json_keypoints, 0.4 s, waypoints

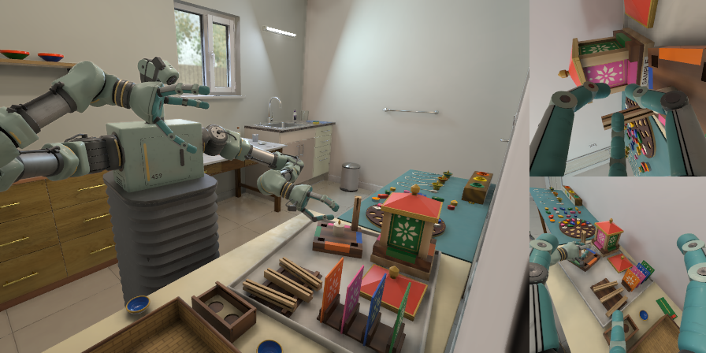R 404 -33 464, 53 80 -28, 77 -60 -23, 142, tips 0 -82 147, 71 41 147, -71 41 147. L 520 374 141, 87 40 -28, -7 -48 -88, 32, tips 0 19 147, 17 -9 147, -30 -17 147. Base. Camera 1003 -358 521, -71 63 -30, 66 75 1
{"right": {"points": [339.6, -128.8, 497.5, 341.5, 15.3, 483.1, 466.0, -81.3, 445.3], "thumb": [0.0, -81.8, 146.7], "index": [70.7, 40.8, 146.7], "middle": [-70.7, 40.8, 146.7]}, "left": {"points": [415.7, 326.0, 174.8, 518.7, 361.5, 118.2, 522.1, 386.3, 164.0], "thumb": [0.0, 18.8, 146.5], "index": [16.9, -9.3, 147.0], "middle": [-29.8, -17.0, 146.8]}, "base": [0.0, 0.0, 0.000]}

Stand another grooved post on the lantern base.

{"right": {"points": [339.3, -129.1, 497.7, 341.2, 14.9, 483.3, 465.7, -81.7, 445.6]}, "left": {"points": [424.9, 214.3, 181.7, 498.3, 215.3, 83.2, 526.3, 242.1, 118.3], "index": [17.2, -9.3, 147.0], "middle": [-29.2, -17.3, 146.8]}, "base": [-0.1, 0.1, 0.000]}
